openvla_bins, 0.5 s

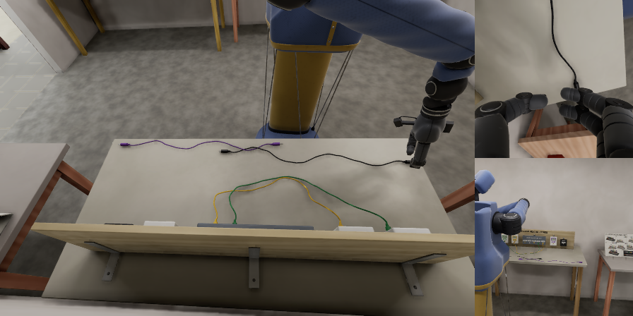R 590 1 720, 25 71 66, 50 -68 54, 19, tips 0 -21 158, 15 20 160, -15 20 160. Camera 1570, -6 -56 -83

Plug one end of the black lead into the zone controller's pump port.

157 107 146 150 96 105 31 128 128 128 128 128 128 128 128 128
